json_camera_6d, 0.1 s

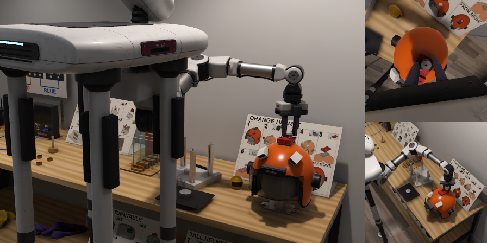R 402 43 1655, -2 97 26, 96 -5 28, 33. Base. Camera 752, 2 -97 -26
{"arm": {"position": [0.402, 0.043, 1.655], "rotation": [-0.282, -0.252, 0.926, 0.959, -0.051, 0.279], "gripper": 0.033}, "base": [0.000, 0.000, 0.000]}

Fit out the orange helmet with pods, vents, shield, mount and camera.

{"arm": {"position": [0.401, 0.044, 1.656], "rotation": [-0.681, -0.202, 0.704, 0.732, -0.159, 0.662], "gripper": 0.000}, "base": [0.000, 0.000, 0.000]}
